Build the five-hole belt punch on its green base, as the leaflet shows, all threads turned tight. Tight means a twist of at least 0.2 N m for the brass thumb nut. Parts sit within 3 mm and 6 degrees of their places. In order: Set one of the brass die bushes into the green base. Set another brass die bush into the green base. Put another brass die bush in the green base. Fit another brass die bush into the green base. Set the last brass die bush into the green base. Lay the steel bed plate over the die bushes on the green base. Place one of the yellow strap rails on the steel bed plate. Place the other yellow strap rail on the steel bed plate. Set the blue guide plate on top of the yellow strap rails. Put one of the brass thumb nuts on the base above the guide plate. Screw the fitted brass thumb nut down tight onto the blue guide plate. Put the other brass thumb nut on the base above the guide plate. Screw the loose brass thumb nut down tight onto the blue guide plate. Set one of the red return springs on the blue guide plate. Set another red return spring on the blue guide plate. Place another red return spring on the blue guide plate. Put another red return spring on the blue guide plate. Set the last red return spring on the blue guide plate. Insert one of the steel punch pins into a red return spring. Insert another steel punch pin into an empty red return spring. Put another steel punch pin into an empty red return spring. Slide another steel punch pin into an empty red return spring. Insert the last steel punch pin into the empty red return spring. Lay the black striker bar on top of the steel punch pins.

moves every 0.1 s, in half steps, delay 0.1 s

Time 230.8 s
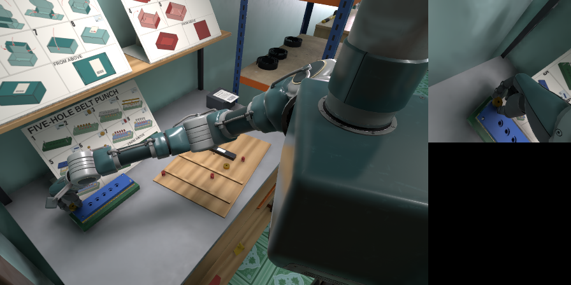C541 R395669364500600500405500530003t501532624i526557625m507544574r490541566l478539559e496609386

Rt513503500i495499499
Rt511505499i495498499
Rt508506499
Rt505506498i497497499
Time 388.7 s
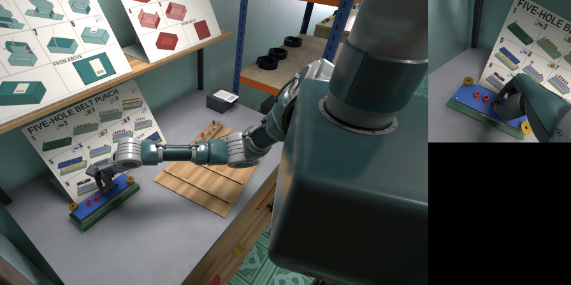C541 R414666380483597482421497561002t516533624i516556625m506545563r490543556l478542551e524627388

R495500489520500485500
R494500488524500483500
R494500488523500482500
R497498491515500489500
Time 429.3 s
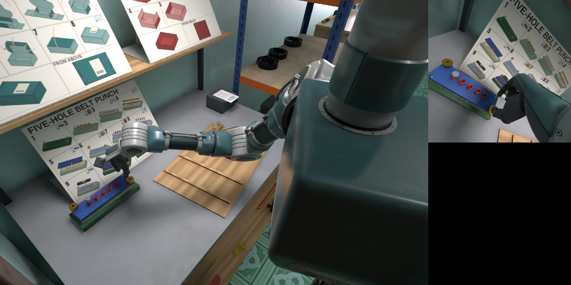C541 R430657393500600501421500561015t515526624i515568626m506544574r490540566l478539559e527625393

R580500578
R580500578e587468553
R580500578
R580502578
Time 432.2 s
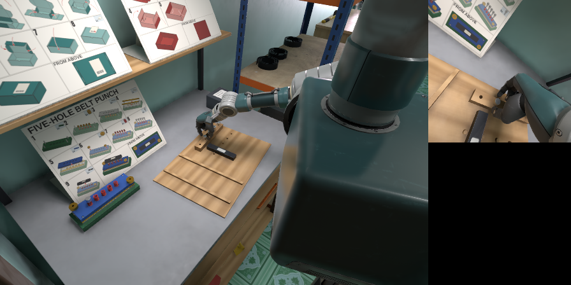C541 R495672459501600500420501561014t515526624i515567626m506544574r490540566l478539559e586592417

Rt500504500i500494500
Rt500504500i501494500
Ri501493500
Ri501496498
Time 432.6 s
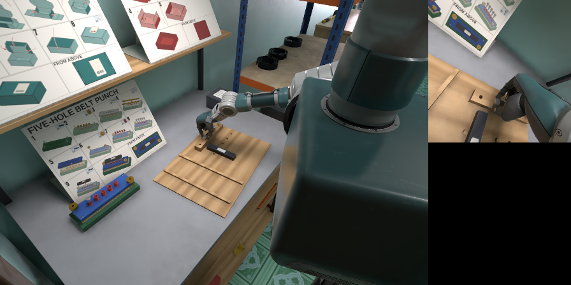C541 R494672459501600500420501561005t515531624i515560626m506543574r490540566l478539559e586592417

Rt501508497i501491496m500500498r500501499l500500499
Rt501514495i502487494m500500497r500500497l501500497
Ri502486495m500500497
Rt501514496m500500497r500500497l501501497
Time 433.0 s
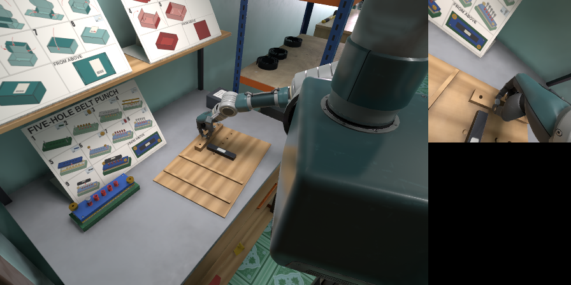C541 R495672459501600500420501561004t515532624i516558625m506544572r491540564l479539558e586592417

Rm500500497r500500497
Rm500500497l500500498
Rm500500497r499500497l500500498
hold
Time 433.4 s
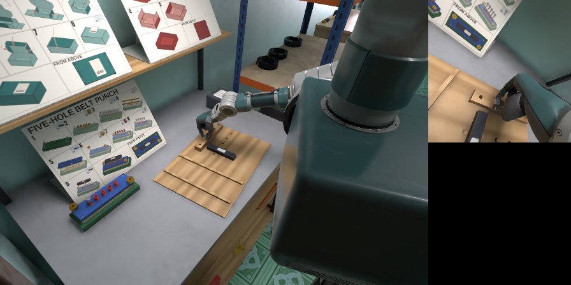C541 R494672459501600500420501561004t515532624i516558625m506544569r491540561l479540555e586592417

R501494498t502513496m500500497r500501497l500501498
R501476498
R500454497m500500497r500501498l500501498
R494436491
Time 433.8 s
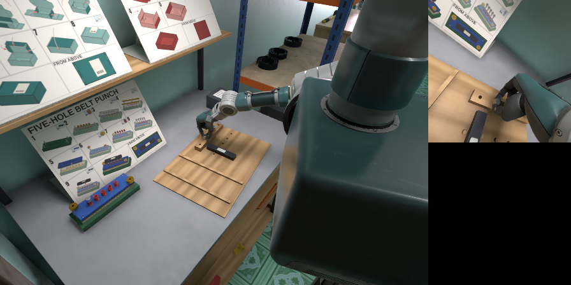C541 R495670459501600500420501561004t515532624i516558625m507544565r490541558l479541552e586591417

R487430481
R461444458m500501499r500502499l500501500
R436466434
R423480422
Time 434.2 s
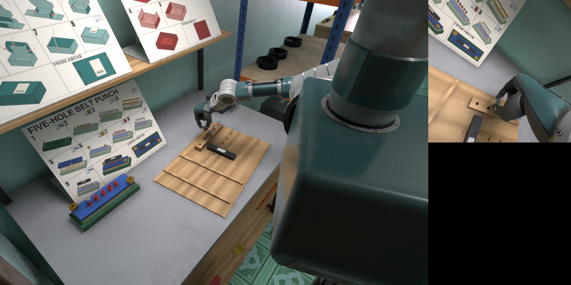C541 R492659457501600500420501561004t515532624i516558625m507544564r490541556l478541551e587586419

R421484421
R423484422
R424484420
R424484420
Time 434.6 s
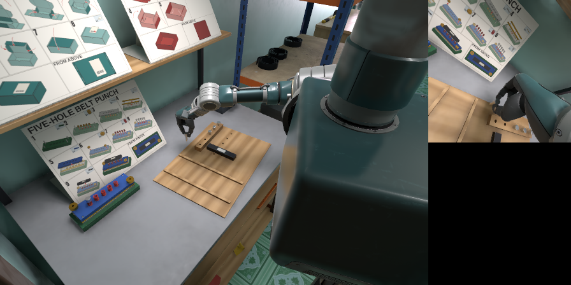C541 R475654439501600500421501561004t515532624i516558625m507545563r490543556l478542551e576594420

R422484419
R422486419
R422488419
R424490420
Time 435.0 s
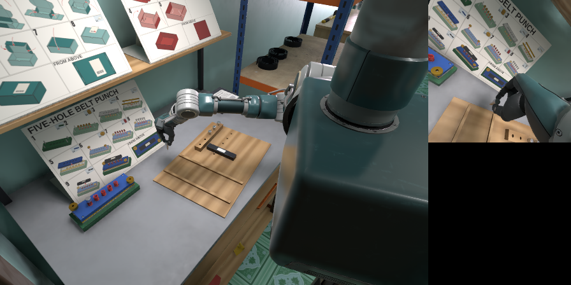C541 R458651423501600500421501561004t515532624i516558625m507545563r490543556l478542551e560607415

R424492420
R424494420
R424496420
R424496420
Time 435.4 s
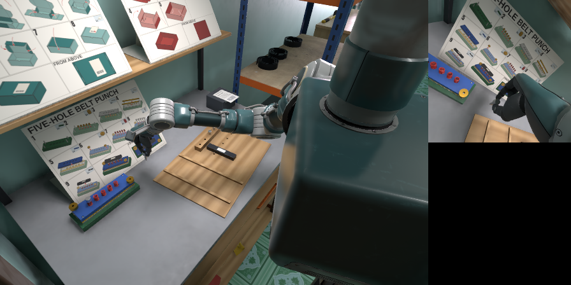C541 R442650406501600500421501561004t515532624i516558625m507545563r490543556l478542551e541617407

R424498420
R423498422e414506452
R424500420e415500451
R424498420
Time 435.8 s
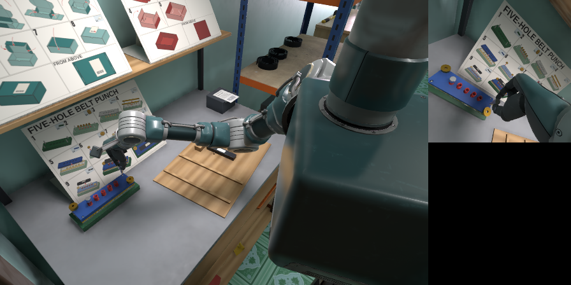C541 R425650390501600500421501561004t515532624i516558625m507545563r490543556l478542551e523620396

R429504424
R448520445
R471536468
R491526489
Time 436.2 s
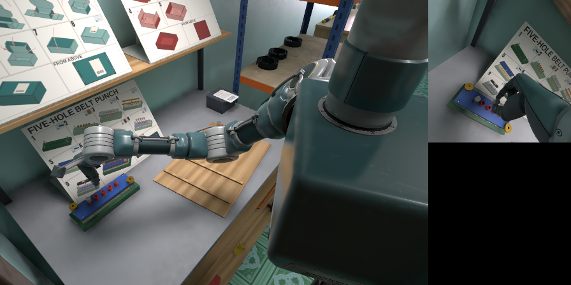C541 R411652375501600501421501561004t515532624i516558625m507545563r490543556l478542551e508620385

R501510496
hold
hold
R501506498
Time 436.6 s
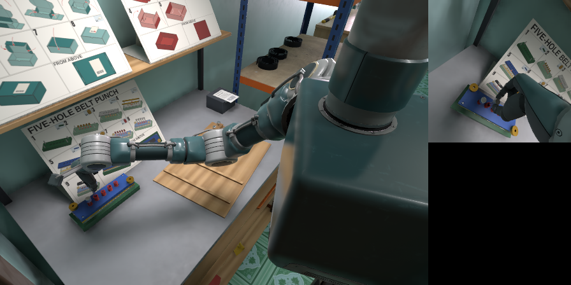C541 R409655374501600500421500561004t515532624i516558625m507545563r490543556l478542551e507620383

R501512498
R503516500
R501518498
R502522497
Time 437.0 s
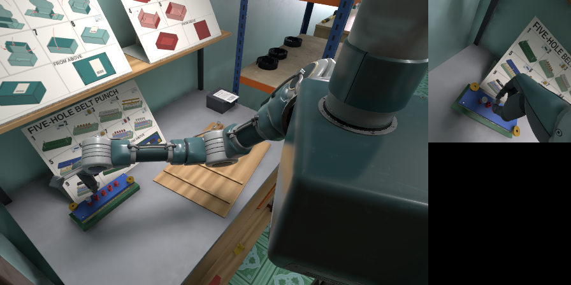C541 R409657374501600500421500561004t515532624i516558625m507545563r490543556l478542551e508621383

R502524497
R502522497
R501516498
R501508498
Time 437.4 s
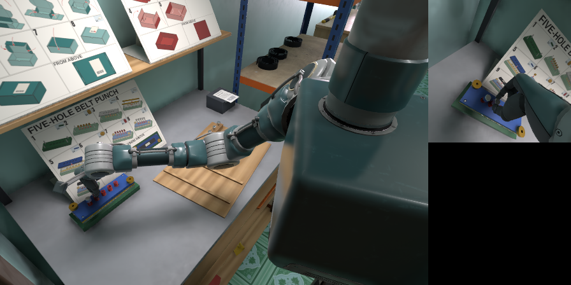C541 R409662374501600500421500561004t515532624i516558625m507545563r490543556l478542551e509622382

hold
hold
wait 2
Rt501511497i502490497
Rt500504499i500497499
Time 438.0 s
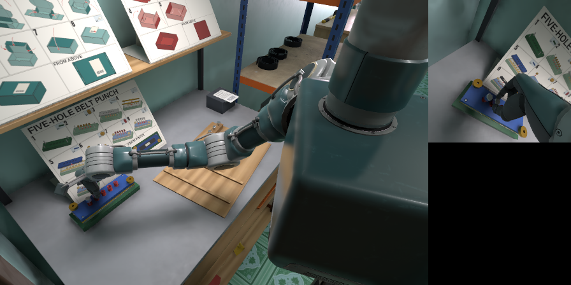C541 R409664374501600500421500561004t515532624i516558625m507545563r490543556l478542551e509622381

Rt500499500i500501500
Rt500498500
Rt500498500i500501500
Rt500498500i500502500
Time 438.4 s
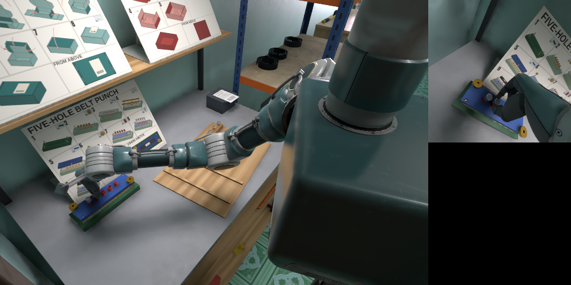C541 R409664374501600500421500561007t515530624i516560626m507545563r490543556l478542551e509622381

Rt500498500i499503500
Ri499504500m500500502r500499502l500499501
Rt500501500m500498504r500498504l500498503
Rt500501500m500497505r500499503l501498506
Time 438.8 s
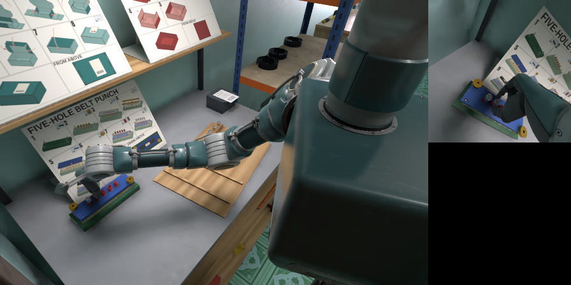C541 R409664374501600500421500561011t515528624i515563626m507545563r490543556l478542551e509622382

Rm500500505r500499506l500499504
Rm500500504l500500502
Rr500499505l500500502
Rm499500502r500500502
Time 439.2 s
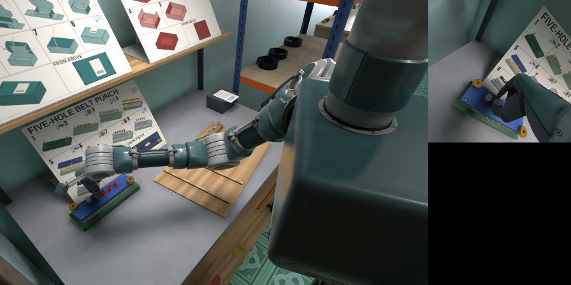C541 R409664374501600500421500561010t515529624i515565626m507543570r490541563l478540556e509622382

Rm499500502r500500502
R503494500t500497500i500502500m500500502l501500501
R513476509i500503500m500500502
R527458524500502500500t500497500m500500502l500500501
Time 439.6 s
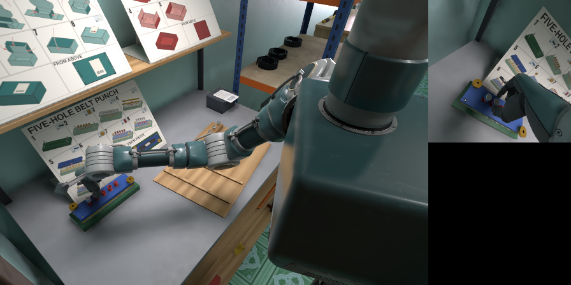C541 R410663375501600500421500561011t515528624i515566626m506543572r491540566l479540558e509622382

R552466548500504500500m500501502l500499501e540496547
R571486569500506500500e564500559
R580498581500506500500
R580498580500506500500
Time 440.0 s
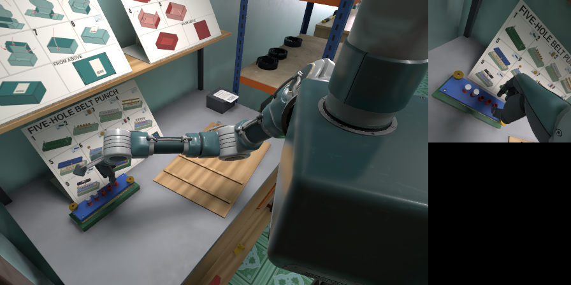C541 R421658386500600500423500563015t515526624i515568626m506544574r491540566l479539560e518622391

R582498579501506498500
R582500579501508498500
R580500580500508500500
R580500580500506500500e584468551
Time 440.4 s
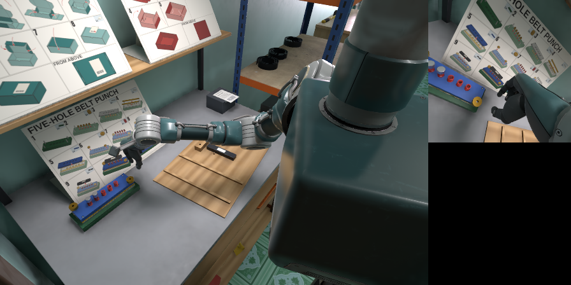C541 R438657404501600501426500567015t515526624i515568626m506544574r491540566l479539560e535621401

R580500580500506500500
R580502580500506500500
R580502578500506500500
R580502578500508500500
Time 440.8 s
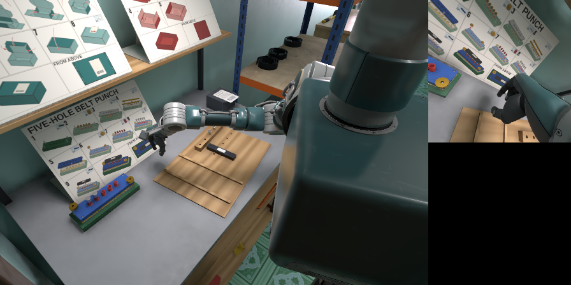C541 R455658421500600500429500570015t515526624i515568626m506544574r491540566l479539560e553614411

R580504578500508500500
R580504580501506498500
R580504580501506498500e565432526
R580506580500506500500e560430522
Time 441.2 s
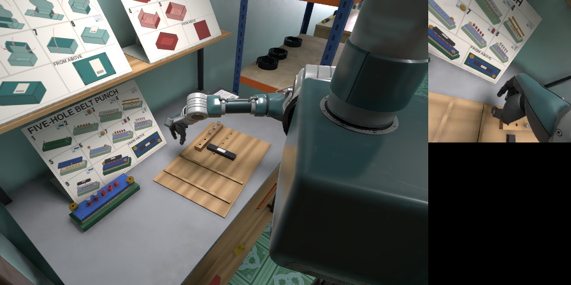C541 R471659438501600500432500574015t515526624i515568626m506544574r491540566l479539560e569603417

R582506579500508500500e555436516
R582506579500508500500
R580506580500506500500
R577508575500506500500
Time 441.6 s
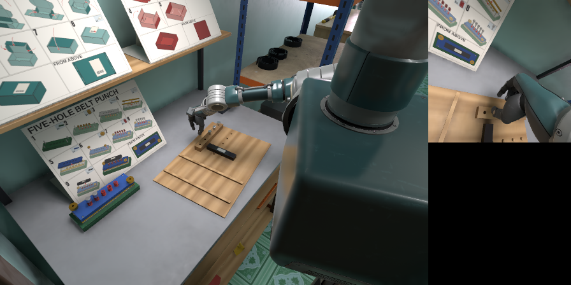C541 R488660456501600499436501577015t515526624i515568626m506544574r491540566l479539560e581589421

R562516558501506498500
R541522539
R521516519
hold
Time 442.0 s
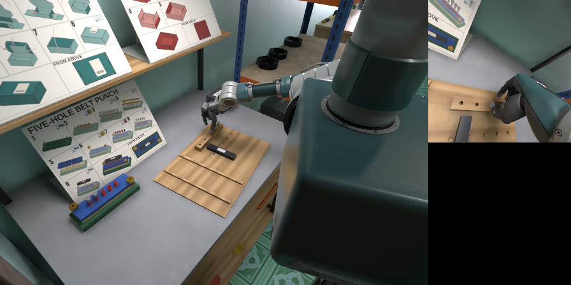C541 R499664468501600499438501579015t515526624i515568626m506544574r491540566l479539560e586585420

hold
hold
R501518496
R501534496
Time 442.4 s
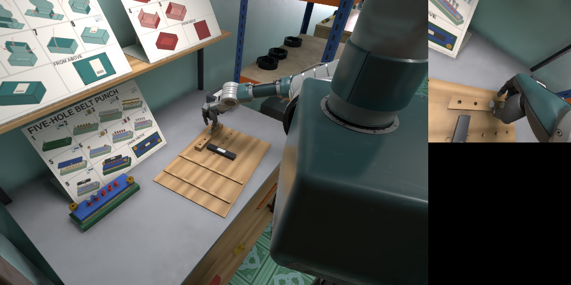C541 R499664468501600500438501579015t515526624i515568626m506544574r491540566l479539560e586585420

R502536497
R501526498
R501514498
hold
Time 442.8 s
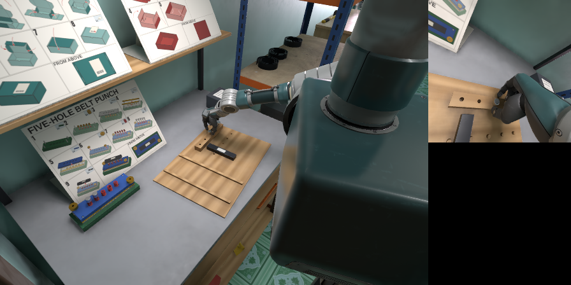C541 R499671468501600500438501579015t515526624i515568626m506544574r491540566l479539560e585589419

hold
R501498496t500502500i500496499
Rt500505500i500493500
Ri500494500
Rt500504500i501495500
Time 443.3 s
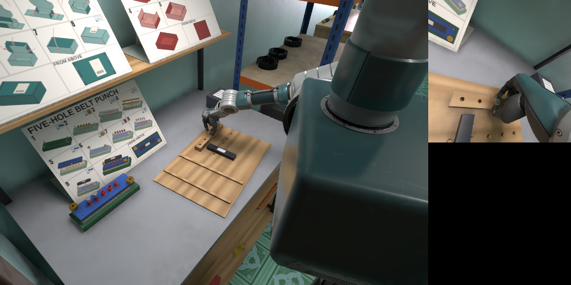C541 R499672468501600500438501579011t515528624i515564625m506544575r491540566l479539560e585590419

Rt500504500i501494500
Ri501494500
Rt500501500i500497499
Rt501507498i501493497m500500498r500500499l500500499
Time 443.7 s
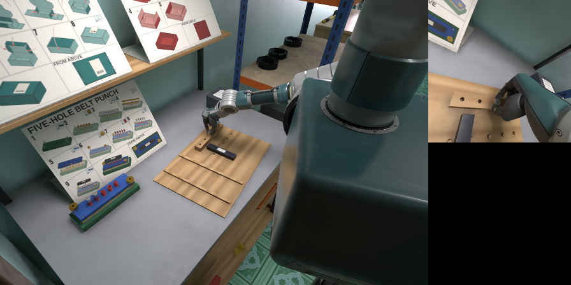C541 R499672468501600500438501579005t515531625i516559626m506544575r491540566l479539560e585590419

Rt501513496i502489495m500500497r500500497l501500497
Rt501515495i502487495m500500497
Ri502486495m500500497r500500497l501501497
Rm500500497r499500497l501500497
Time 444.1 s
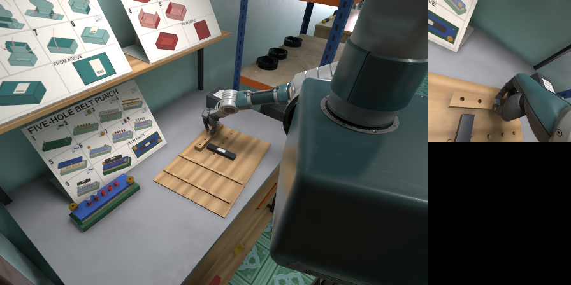C541 R499672468501600500438501579003t515533624i516558625m506544572r491540564l479539557e585590419

Rm500500497l500500498
Rm500500497r500500497l500500498
hold
R501496498m500500497r500501497l500501498
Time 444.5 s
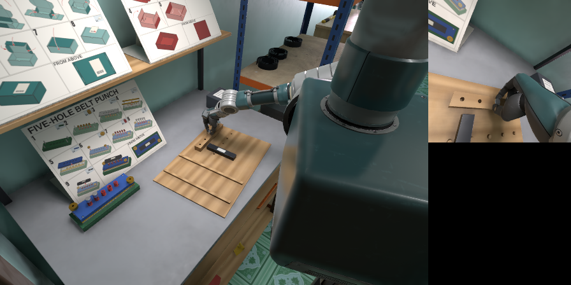C541 R499672468501600500438501579003t515533624i516558625m507544568r490540560l479539554e585590419

R501482498e501482508
R501466496t502514496m500500497l500501498e505472511
R501454496m500500497r500501498e508466510
R501450498e509466509
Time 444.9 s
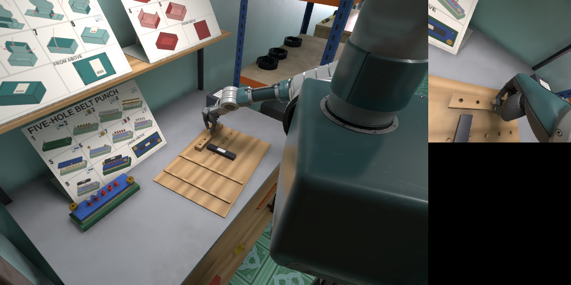C541 R499667468501600500438501579004t515533624i516558625m507544565r490541557l479540552e585587420

R501452498e511472505
R500458497m500501499r499502499l500501500e509478504
R501474496e505484503
hold
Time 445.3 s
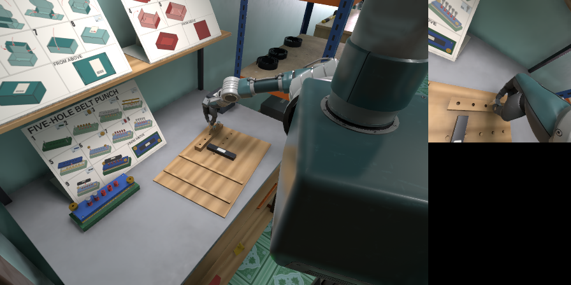C541 R499658468501600500438501579004t515533624i516558625m507545563r490543556l478541551e588581421

hold
R500498497
hold
R501498498e506534485
Re508568467
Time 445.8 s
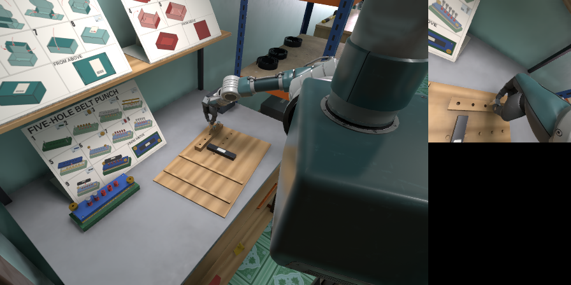C541 R499658468501600500438501579004t515533624i516558625m507545562r490543556l478542551e588581421

Re503584458
Re496582456
R501500496e489582453
Re480582452
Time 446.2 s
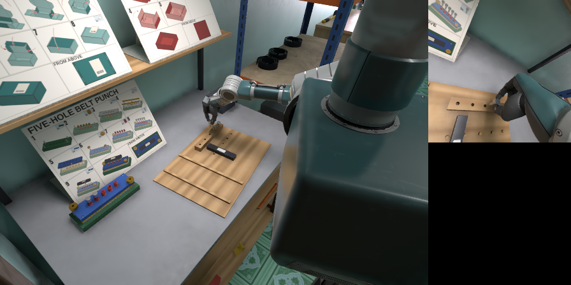C541 R499658468501600500438501579004t515533624i516558625m507545562r490543556l478542551e589596413

R502500497e471580451
Re464576450
R501500496500502500500e455570449
Re457556457
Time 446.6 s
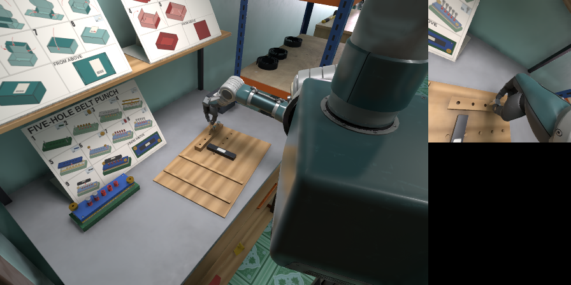C541 R500658468501600500438501579004t515533624i516558625m507545562r490543556l478542551e583613402

R500500497500500500500
hold
hold
hold
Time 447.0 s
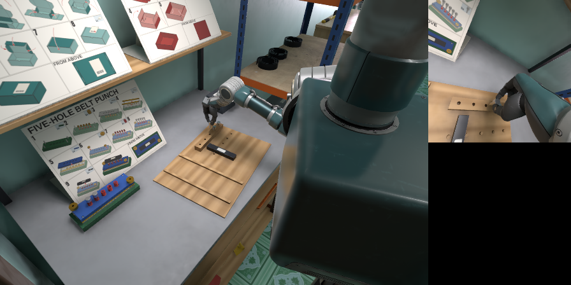C541 R499658468501600499438501579004t515533624i516558625m507545562r490543556l478542551e578620397

hold
R482492477500498500500
R460486455500496500500
R440484436500496500500
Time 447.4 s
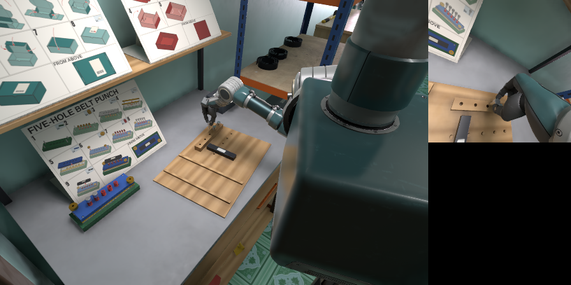C541 R497657465501600499438501578004t515533624i516558625m507545562r490543556l478542551e578620397

R429484426500494500500
R426484421500494500500
R426484421500494500500
R426484421500494500500
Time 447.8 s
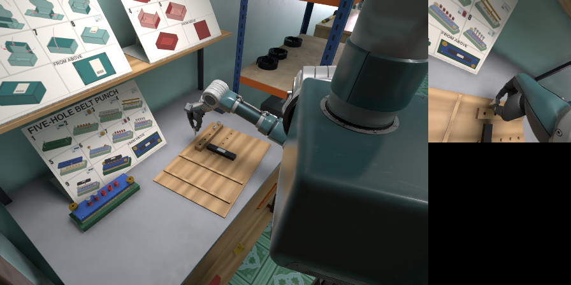C541 R482654450501600500435501576004t515533624i516558625m507545562r490543556l478542551e571624395

R426484421500492500500
R426484421500492500500
R426486421500494500500
R426488421499494502500
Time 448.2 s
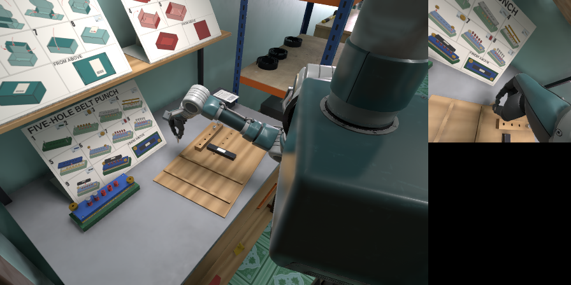C541 R467651434501600500431501572004t515533624i516558625m507545562r490543556l478542551e560627393

R426490421500492500500
R426492421502492501500
R425494419502494501500
R427494420499494502500
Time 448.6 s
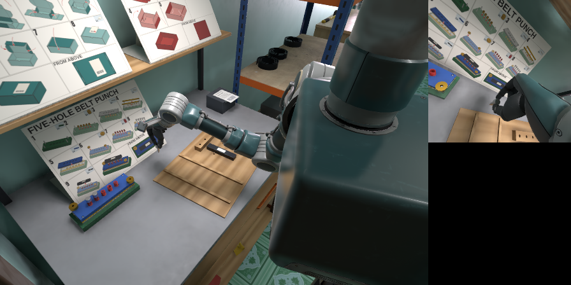C541 R451650417501600501428500569004t515533624i516558625m507545562r490543556l478542551e547630389

R426494421499494502500
R426498421500494500500
R424498420500492500500
R426498421502492501500
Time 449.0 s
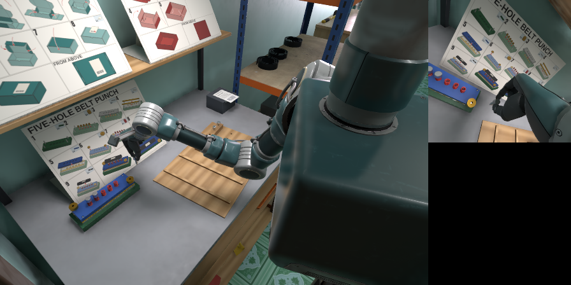C541 R435649401501600500425500566004t515533624i516558625m507545562r490543556l478542551e532631383

R426498421502494501500
R427500420500494500500e435480484
R431504425499494502500e440472502
R451520448500496503500e463478511
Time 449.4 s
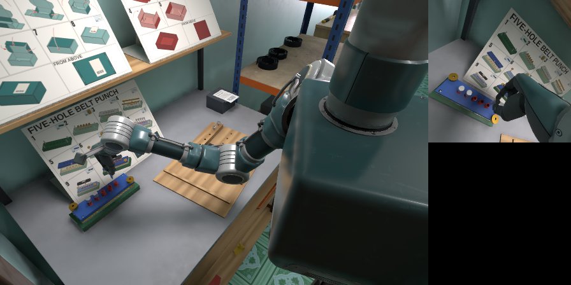C541 R419649384501600501422500562004t515533624i516558625m507545562r490543556l478542551e517629376

R473534469e483490503
R492526487500498500500e496498499
hold
hold
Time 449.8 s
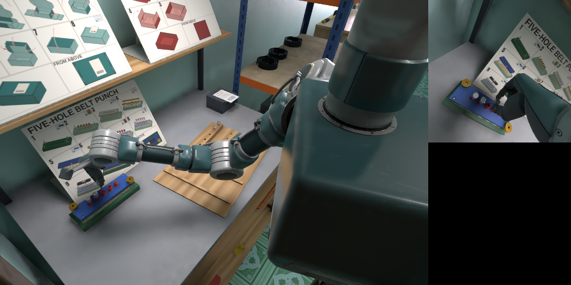C541 R413655379501600501421500561004t515533624i516558625m507545562r490543556l478542551e512626377

hold
R501500498
hold
R502506497
R502514497
R502518497
